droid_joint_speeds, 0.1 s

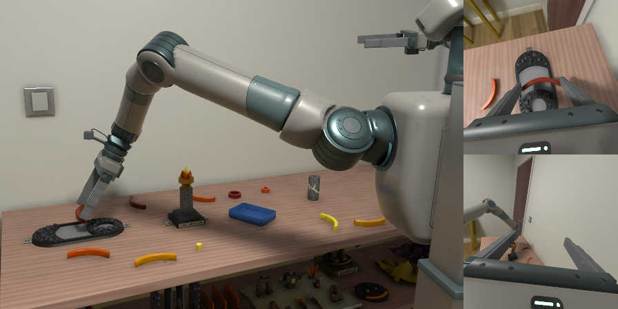R joints 84 40 -42 116 -81 45 2, 557 -8 543, 26 96 -7, 96 -26 8, 128. L joints -41 123 -10 79 -83 52 111, 461 842 68, -12 50 -86, 97 24 0, 103. Torso joints 634. Base. Camera -807 608 552, 96 -15 -25, -15 -99 2

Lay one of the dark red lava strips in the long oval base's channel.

[0.00, 0.00, 0.00, 0.00, 0.00, 0.00, -0.01, 0.00, -0.02, -0.17, -0.04, -0.25, 0.08, 0.01, -0.18, 0.25, 0.000, 0.000, 0.000, 0.00]
